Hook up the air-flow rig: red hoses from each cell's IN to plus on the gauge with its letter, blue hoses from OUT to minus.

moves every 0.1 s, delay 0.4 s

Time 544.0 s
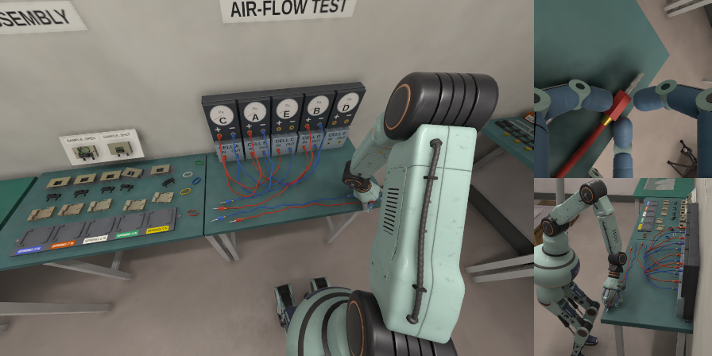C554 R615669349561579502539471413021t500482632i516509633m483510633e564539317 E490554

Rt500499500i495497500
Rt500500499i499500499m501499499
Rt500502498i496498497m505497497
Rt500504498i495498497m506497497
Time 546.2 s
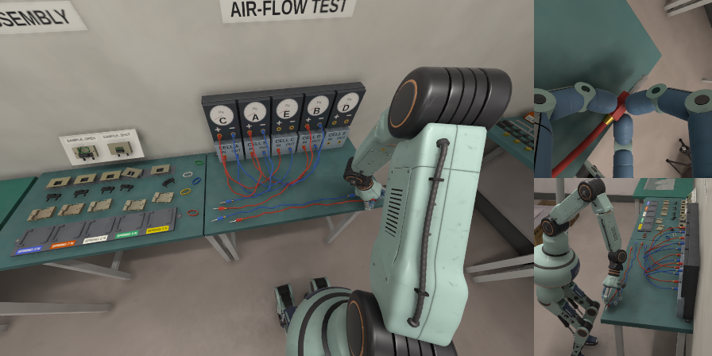C554 R615665349560580501540471413011t500485632i510505632m487508633e564536315 E490554

R490486518501484498500i498499499
R489491521500481498500i499500500
R488495521499481497500
R488496520499482497500
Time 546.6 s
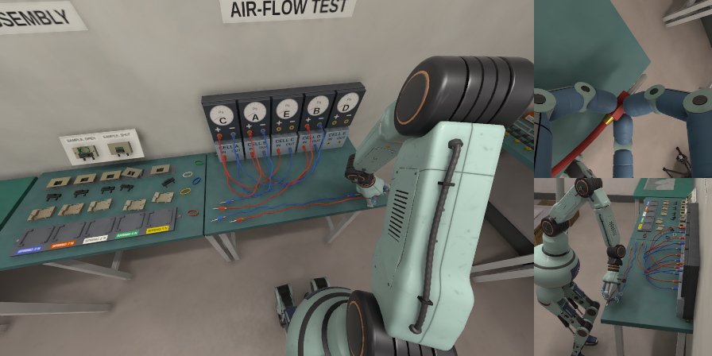C554 R613658351562578508545472415010t500485633i508504631m487508633e562532311 E490554

R488497520499482498500
R489498520499481498500
R490498519499481497500i500500501m506493494
R489499519498481497500
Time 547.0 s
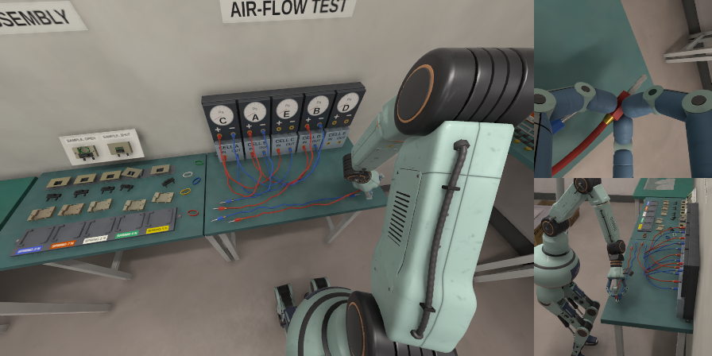C554 R608654360561576524565470430009t500485633i507504630m487508633e560529308 E490554

R489499519498482497500
R490500519498482497500i501501501
R490500519498481497500
R490501519498481497500
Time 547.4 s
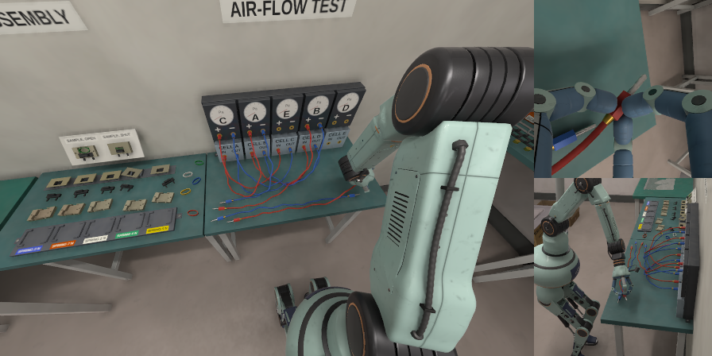C554 R603653368555574538580465452009t500485633i507504630m487508633e559528308 E490554

R490501519498482497500
R490502519498481497500
R490502519498481496500
R489502520498482496500t500507495m507492494
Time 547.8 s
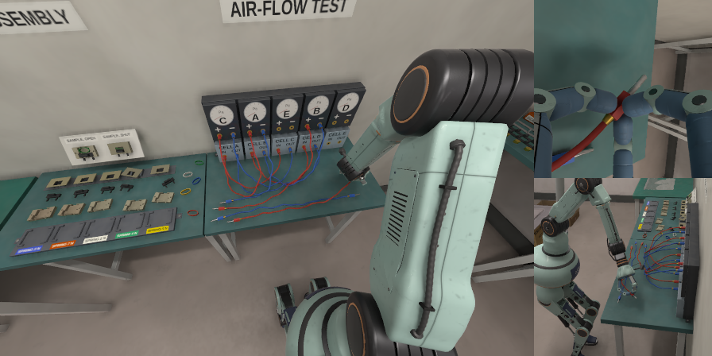C554 R599653377547573550588459477010t500485633i508504631m487508632e559529309 E490554

R489502521498482496500i500500501m507493494
R489503522499482496500
R490504522499482495500t500508494i499499500m508492493
R490504524499482494500t500507495
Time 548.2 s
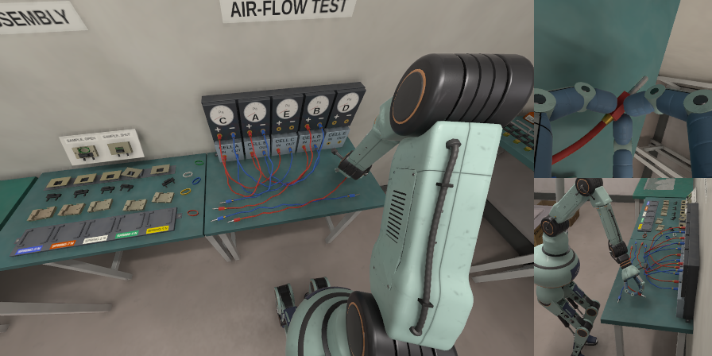C554 R594654385536573558589454503010t500485633i509505631m487507632e560531311 E490554

R490505526499482494500i499500500m507493494
R490505528499483494500
R492506529500484494500
R494506528501487495500
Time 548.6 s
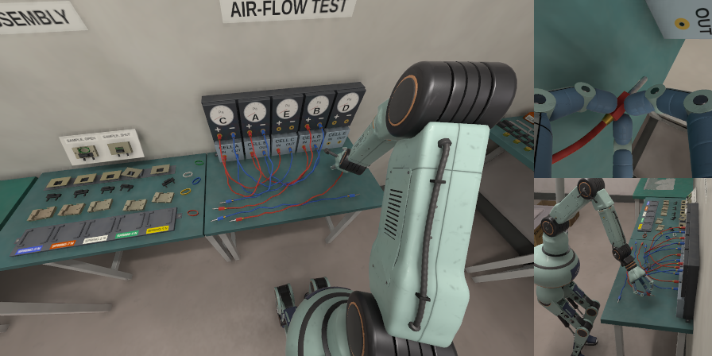C554 R589655395525572565581448527010t500485632i509505632m487507632e561534313 E490554

R495506524502492497500i499499500m508492493
R496505519502496499500i500499500m507493494
R498503511
hold
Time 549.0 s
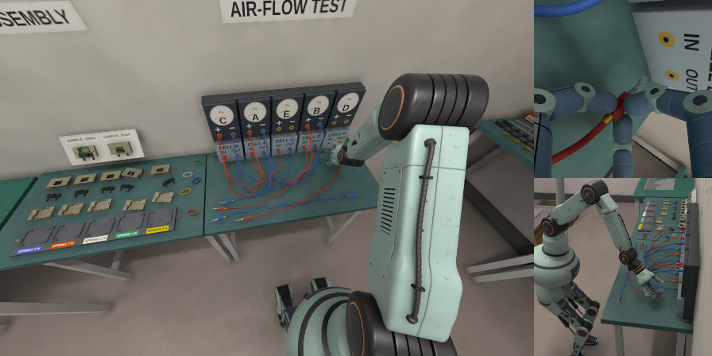C554 R586658407516571569567441545010t500485632i509505632m487507632e563540318 E490554

hold
hold
hold
hold
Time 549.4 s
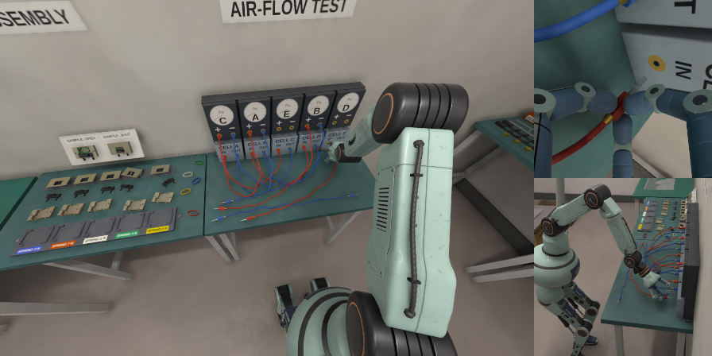C554 R584659414513569571563439548010t500485632i509504632m487507632e563545321 E490554

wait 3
R499500503500500499500
R498501506
R498501507
R499501507499500500500
R499500507
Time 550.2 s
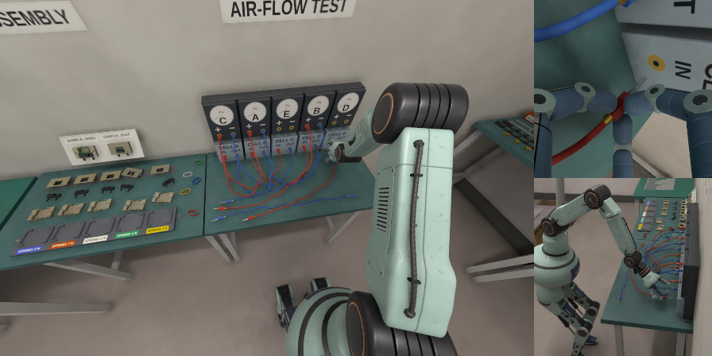C554 R584659414513569571563439548010t500485632i509504632m487507632e563545322 E490554

R499500507499500500500
R499500506
R499500506
R499500505
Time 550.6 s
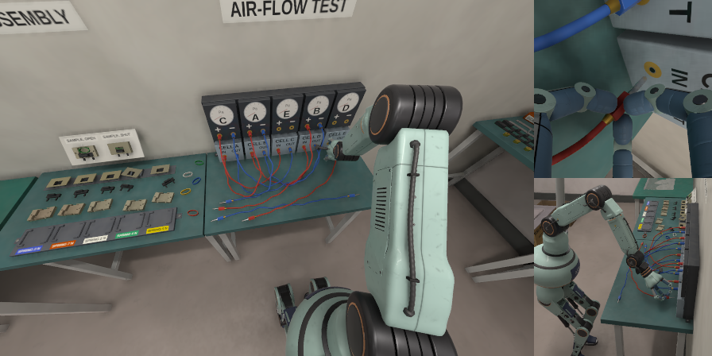C554 R584660416514569571563439548010t500485632i509504632m487507632e563546323 E490554

R499500505501500499500
R500500504505499499500
R500500503509497499500
R500500502512495499500
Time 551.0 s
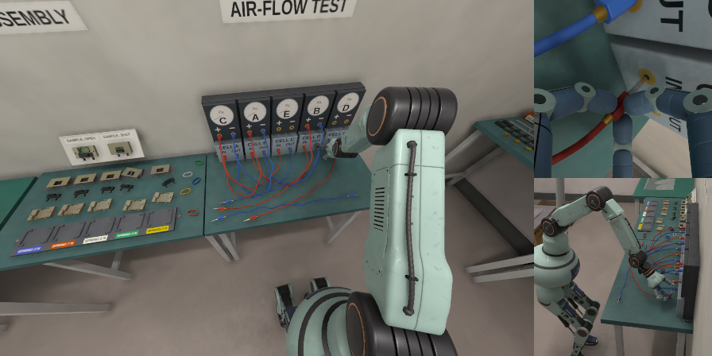C554 R583660419514570570563439548010t500485632i509504632m487507632e562547323 E490554

R500500502513495500500t500505497i497499497m505495496
R499500502513495501500t500504497i498500498m504496497
R499500502513495502500i498500498
R500500503514494502500t500505497i498499499m506495496
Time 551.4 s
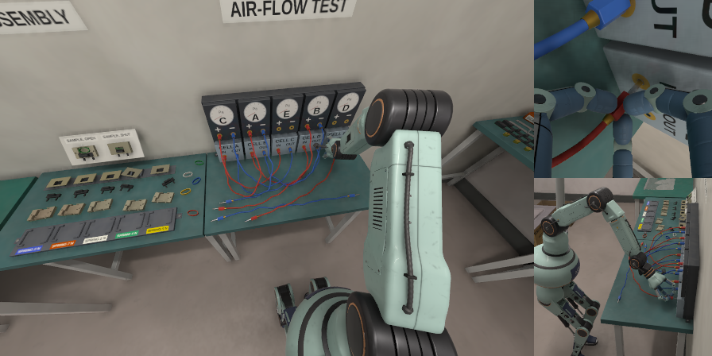C554 R583660421513565575561435545010t500485632i509504632m487507632e563549324 E490554

R500500504513494503500t500506496i497499498m507494494
R499500504508496502500t500507496i497498498m508494494
Ri497498498m509493494
R499499504t500508495i497498498m509492493
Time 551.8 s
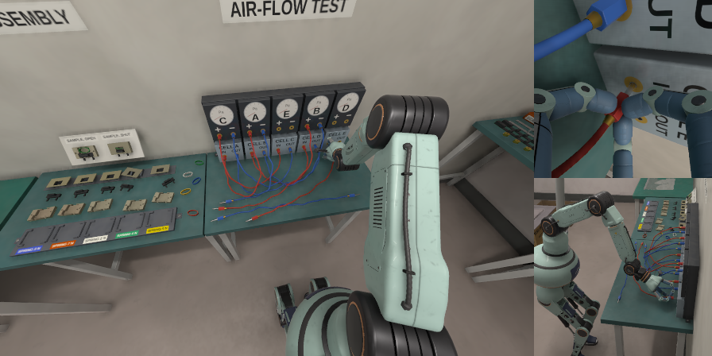C554 R583659422507550587559428537009t500485632i507504630m487507632e566553326 E490554

hold
hold
Rt500511493i493496494m514489489
R500500505t500513491i491495492m516488487
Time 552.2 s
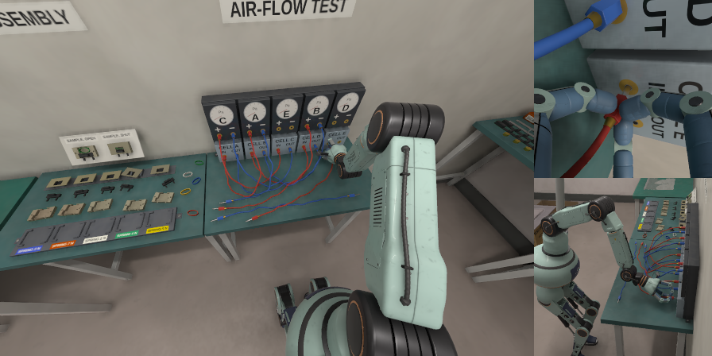C554 R582659423501540592559426532008t500485632i505503628m487508632e568557328 E490554

R500500506
R499499507
R499499508t500514490m517488486
R499498509i494496497
Ri496497499
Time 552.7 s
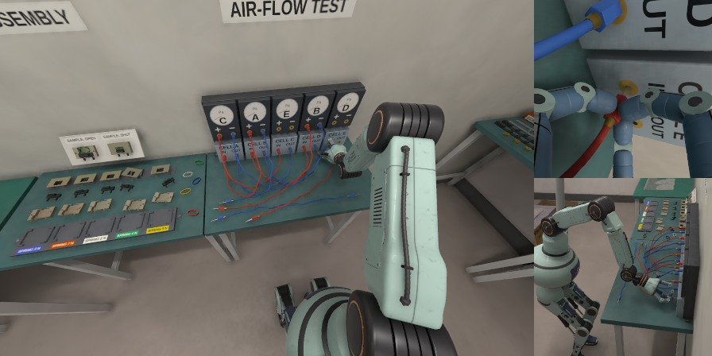C554 R582659423501540592559426532007t500485632i504502628m487508632e568557328 E490554

R499499506i497498501
hold
Rt500515489i498499502m518489485
hold
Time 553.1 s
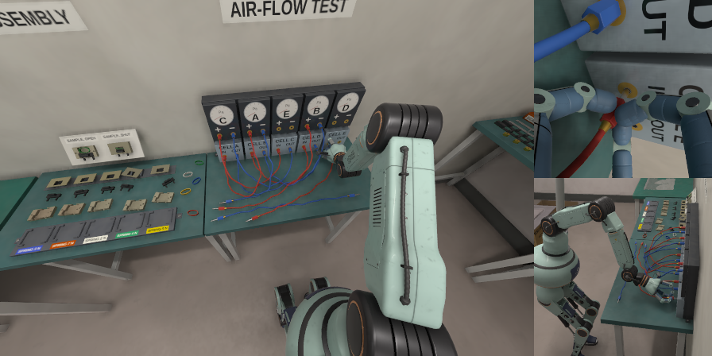C554 R582659424501540592559426532005t500485633i501501624m486507632e568558328 E490554

hold
Rt499515488m518487484
hold
Rt499518484i491495494m522485477
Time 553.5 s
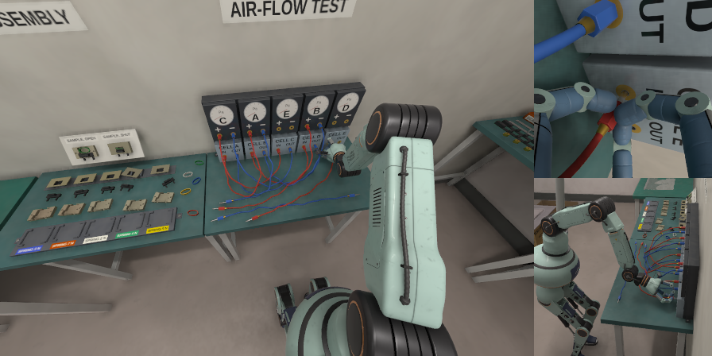C554 R582659425501540592559426532006t500485633i502500625m486507633e568558328 E490554

R500499503t499521481i488494490m525483473
R500499504
R500499505i488494491m525483472
R499499505t499521481i490494494
R499499504501500500500t499521480i491495496
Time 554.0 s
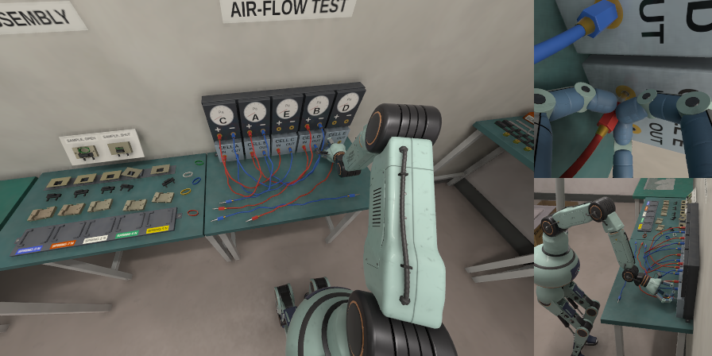C554 R582659425501539592559425532006t500485633i502501626m486508633e568558328 E490554

Rt499521480i492495498
Rt500518486i488493492m524486478
hold
Rt500511493i498499502m514491490
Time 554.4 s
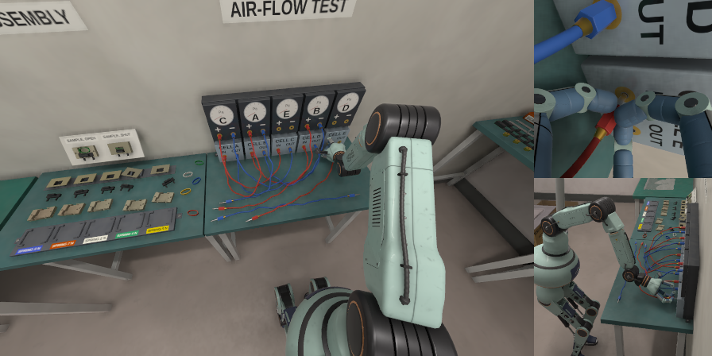C554 R582659426501540592559426532005t500485633i501501624m486508633e568558329 E490554

Rt500498501i511507511m496500501
Rt500485503i524514516m483507503
Rt500484503i524515516m485506503
Rt500486502i522513514m488504502
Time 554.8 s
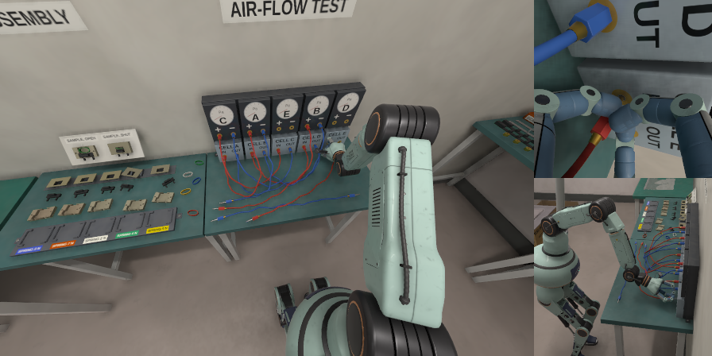C554 R582658426501539592559425531000t500492630i494496617m497505629e568559329 E490554

Rt500495501
Rt500499500i505503502
Rt500501500i504502502
Ri504502502
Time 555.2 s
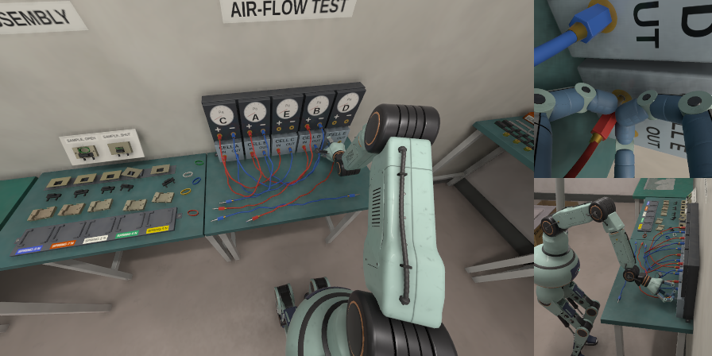C554 R582659426501539592559425531013t500483632i508504627m486509631e568559329 E490554

Rt500501500
Ri504502502
Ri504503502
hold
Ri504503502
R501500500
R502502495501499501500i504502502
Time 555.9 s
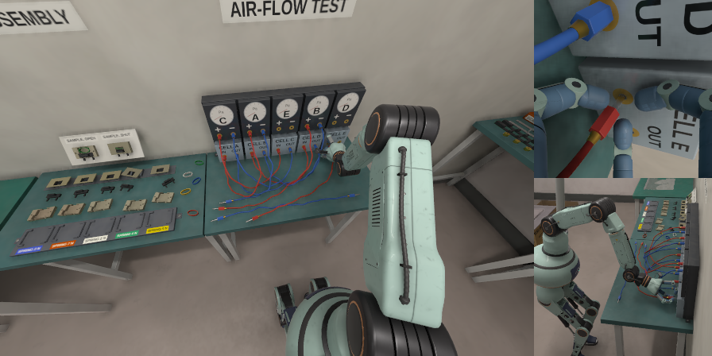C554 R582659426501539592559425531026t500478633i518510632m481511632e568559329 E490554

R503503491503499502500
R504504489503499502500i499499500
R503504488503498502500i498499499
R503504487503498502500i497498499
R503503489503499502500i498499499
hold
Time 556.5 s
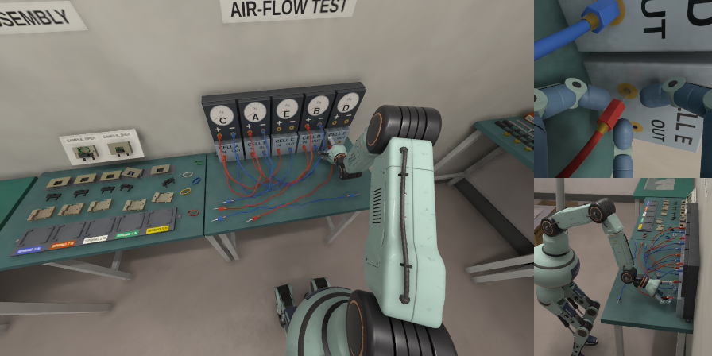C554 R583660423499536593560426530029t500479633i521512634m481511632e569559329 E490554

hold
hold
R500503497t500502500i498499500m502499500
R501505494t500503498i495497497m505497497
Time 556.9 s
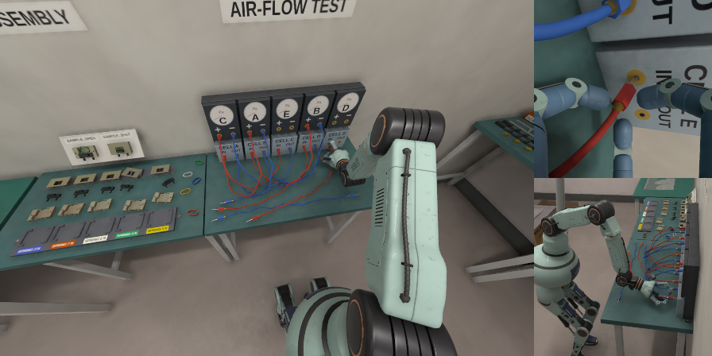C554 R584661419496533594562426528027t500478633i519511633m481511632e572561329 E490554

R501505495t500510494i485491490m514492491
Rt500517488i477486480m523487481
Rt500519486i475485476m525486477
Rt500515491i482490485m519489484
Rt500513493i483491487m518490486
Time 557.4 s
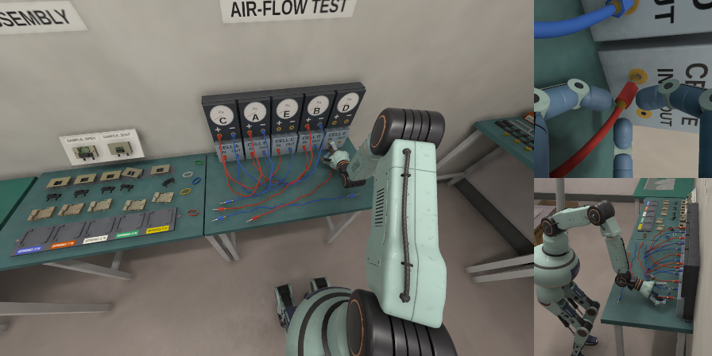C554 R584661418496532595562426528023t500481632i517510632m483510632e572561329 E490554

Rt500514493i482490486m519489485
Rt500516490i480488482m521488482
Rt500517488i479488480m522487479
R501501501t500518486i478487477m523486477
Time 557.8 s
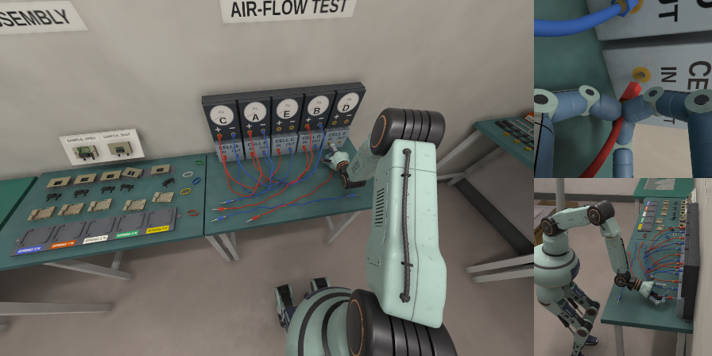C554 R584662417496533594562427528002t500490626i507504625m492504626e572561329 E490554

R501499502t500518486m524486476
R500496505i477487476
R499493508t500519486
R498495510t500516488i480488480m521487480
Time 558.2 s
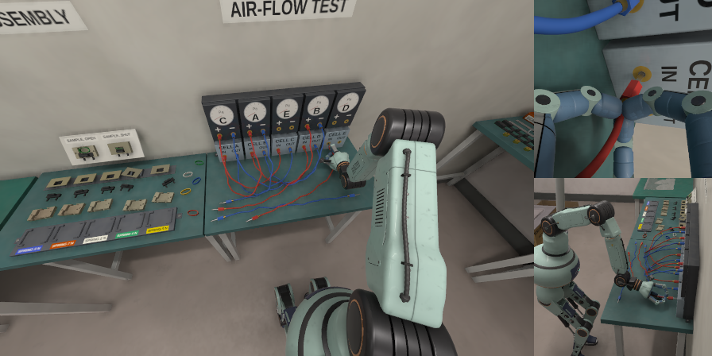C554 R584662417496533594562427528001t500491629i506504629m492505629e572561329 E490554

R497498513t500514490i482490484m519488483
R497501514t500514491m519488484
R498500514t500515490m519488483
R498500517i482489483m520488483
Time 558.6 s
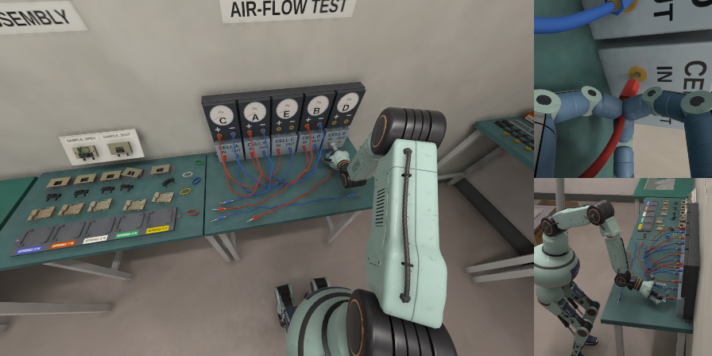C554 R584661418496532595562426528001t500491629i506504629m492505629e572560329 E490554

R497500521i481489483m520488482
R496500522t500516489i481489482m521487481
R497499518t500516490i481489483m520488482
R497499519t500514492i484491487m518489486
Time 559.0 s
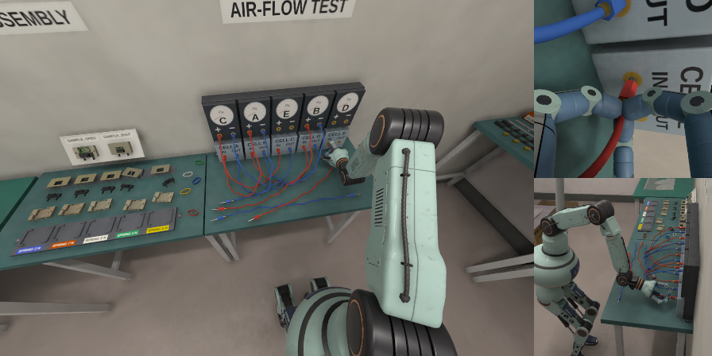C554 R583660421496533594562426528001t500491629i506503628m492505629e571561330 E490554

Rt500512495i487493491m515491490
Rt500509497i489494494m513493493
Rt500507499i492496497m510495496
Rt500505501i496498500m506496499
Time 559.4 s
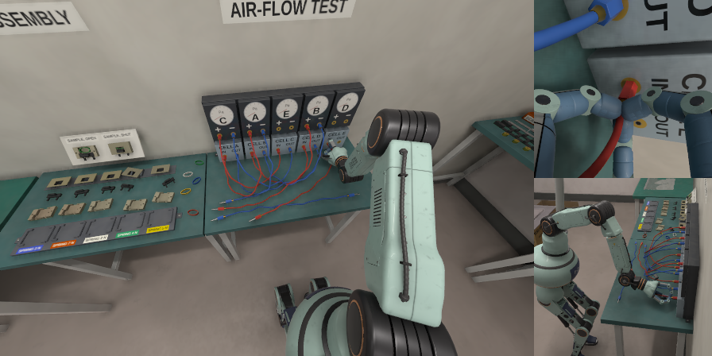C554 R583660424496533594562426528001t500490628i506503627m492505628e571562331 E490554

R498499514t500502502i499500502m503499501
R498499510t500502503i500500503m502499502
R499500506
R500500502i499500502m503498501
R500499499m503498501
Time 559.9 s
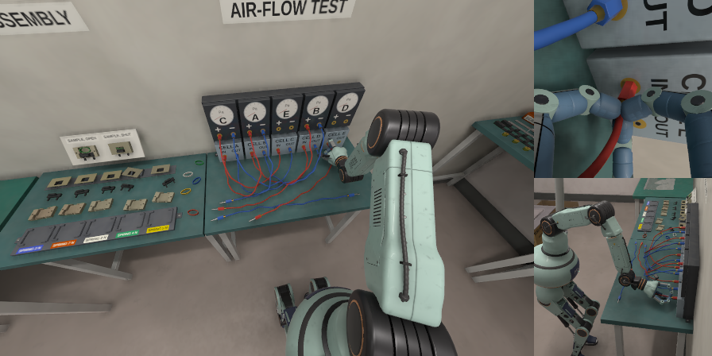C554 R583660424496533594562426528002t500489628i506503627m492504628e571562331 E490554

R501499497
R501499497m503498499
R500499497
R500500498t500500499i502501500m500500499
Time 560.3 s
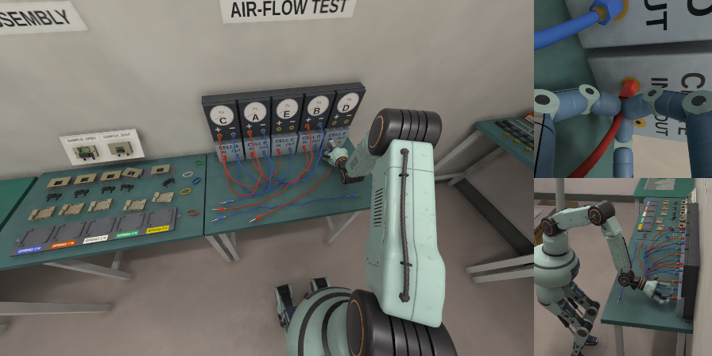C554 R583660422496532595562426528003t500489631i507504629m492505630e571561329 E490554

Rt500494500i508504502m494503500
Rt500490500i511506502m491505500
Rt500491500i510506502m491505501
hold
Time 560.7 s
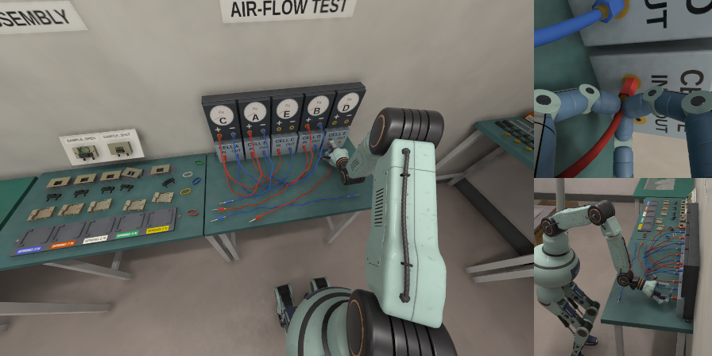C554 R583660421496532595561426528003t500489633i507504630m491505632e572561329 E490554

hold
hold
hold
hold
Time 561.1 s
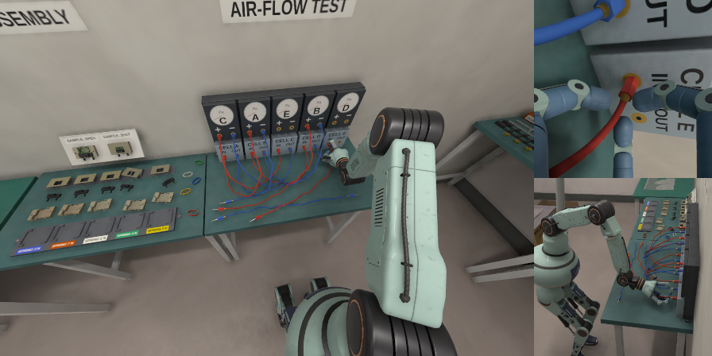C554 R583660420496532595561426528023t500479633i517509632m483510632e572561329 E490554

R500499500
R500498498
R501495496
R501488495
R501480493500501500500
R501472489500505500500
R501471484500510501500
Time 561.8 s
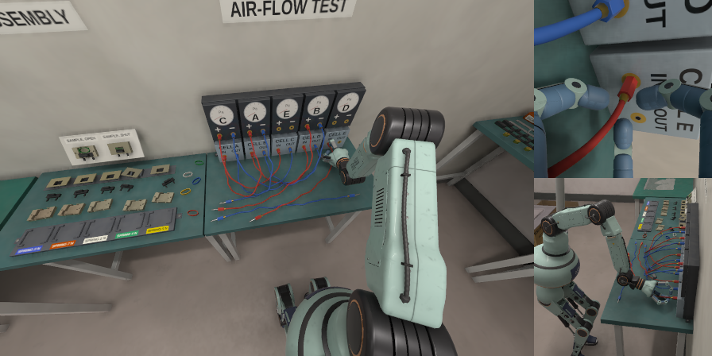C554 R583660420496533594561426528027t500478633i518511633m482511633e572560328 E490554

R502479478498514503500
R502489474496517504500
R502496473495518504500
R502498474495519504500
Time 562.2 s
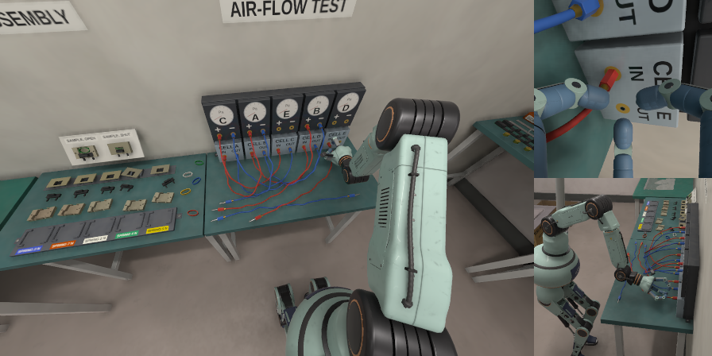C554 R584652417499532595562426526027t500478633i518511633m482511633e570552325 E490554

R502500475495519505500
R501500476495518505500
R501500477496518505500
R501500478497518505500
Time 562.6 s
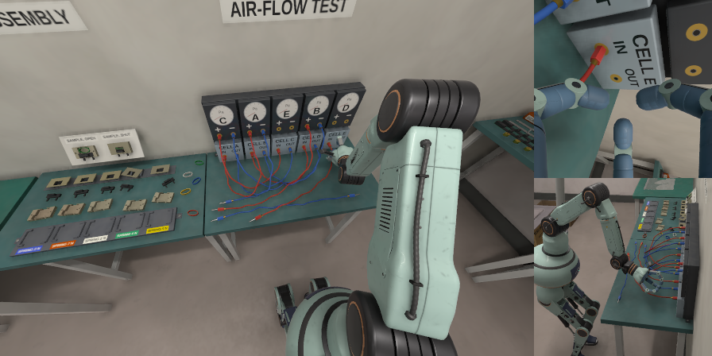C554 R585646406519537591571431514027t500478633i518511633m482511633e563542319 E490554

R501500478496519505500
R501499479497519506500
R501500480498518507500
R502500481498518507500
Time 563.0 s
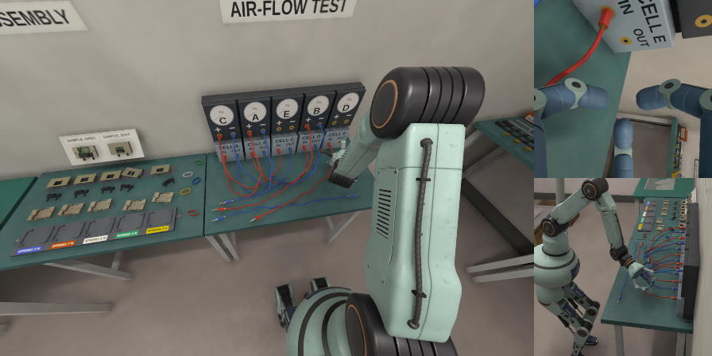C554 R586646395538545581578437498027t500478633i518511633m482511633e556536316 E490554

R502500481498518507500
R502500481499518507500
R502501482499517508500
R503501482499517508500
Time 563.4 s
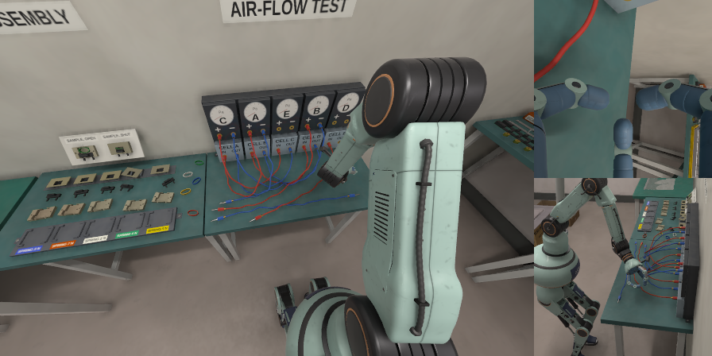C554 R587646386554552566580444479027t500478633i518511633m482511633e551532313 E490554

R503502481500517509500
R503502481500518509500
R503502481500518509500
R503504480499517509500
